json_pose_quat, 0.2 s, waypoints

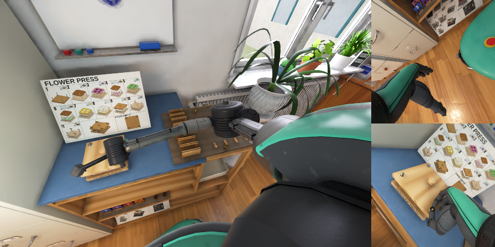R 461 16 859, 0 -1 -100, 100 7 0, 5, tips 18 32 107, 18 59 109, 7 44 64, -10 42 58, -22 41 52. L 50 374 457, -34 19 -92, -94 -2 34, 96, tips 15 12 123, 21 -106 124, 4 -106 125, -13 -107 122, -28 -104 102. Base. Head -33 43. Camera 96 -45 1369, 58 -40 -72, -54 -84 3
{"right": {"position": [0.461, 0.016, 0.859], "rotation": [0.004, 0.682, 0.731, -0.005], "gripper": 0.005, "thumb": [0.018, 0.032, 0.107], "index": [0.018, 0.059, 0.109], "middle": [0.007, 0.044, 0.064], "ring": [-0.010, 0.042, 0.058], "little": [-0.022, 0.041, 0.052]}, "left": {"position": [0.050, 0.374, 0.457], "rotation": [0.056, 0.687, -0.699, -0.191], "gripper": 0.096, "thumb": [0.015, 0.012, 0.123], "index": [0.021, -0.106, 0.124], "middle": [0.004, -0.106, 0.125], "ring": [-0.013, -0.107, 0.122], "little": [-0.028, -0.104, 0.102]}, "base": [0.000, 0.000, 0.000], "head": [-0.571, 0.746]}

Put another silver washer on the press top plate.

{"right": {"position": [0.461, 0.017, 0.853], "gripper": 0.000, "thumb": [0.017, 0.036, 0.104], "index": [0.019, 0.053, 0.105], "middle": [0.007, 0.045, 0.064], "ring": [-0.010, 0.042, 0.057], "little": [-0.021, 0.040, 0.053]}}
